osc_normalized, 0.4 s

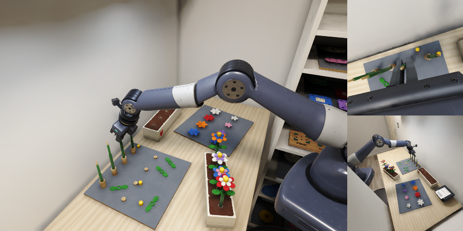R 730 361 156, 42 15 -89, 34 -94 0, 7. Base. Camera 86 654 733, 60 -56 -57, -68 -73 -1

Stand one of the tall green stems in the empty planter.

[-0.009, -0.112, 0.443, 0.000, 0.000, 0.000, 1.00, 0.000, 0.000, 0.000]
